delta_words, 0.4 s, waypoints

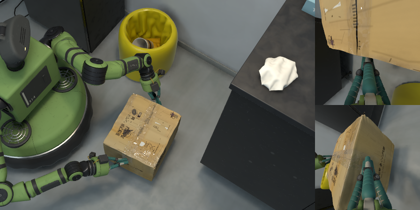R -49 1709 583, 87 38 31, 19 33 -92, 2. L 91 1701 859, 33 81 -48, -93 35 -5, 2. Camera 1954, 5 89 45, 100 -5 0

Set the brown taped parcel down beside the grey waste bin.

R right 9 up 11 away 21 tipaway 1 ccw 2 tipright 2 close 2 L left 1 up 6 near 8 tipnear 2 cw 2 tipleft 1 close 1
